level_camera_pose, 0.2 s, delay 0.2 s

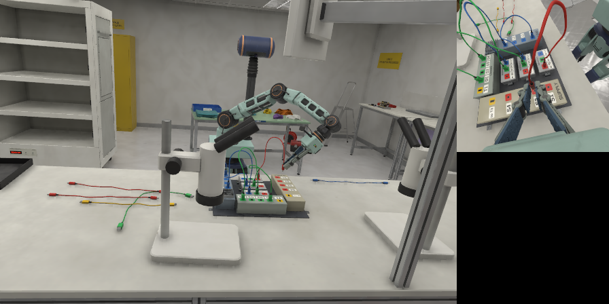R 319 462 1306, -66 75 -4, -8 -2 100, 12. Base. Camera 606, 2 31 95, 100 -8 0
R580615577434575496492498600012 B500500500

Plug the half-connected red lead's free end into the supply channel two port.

R578624576433574495491499600000
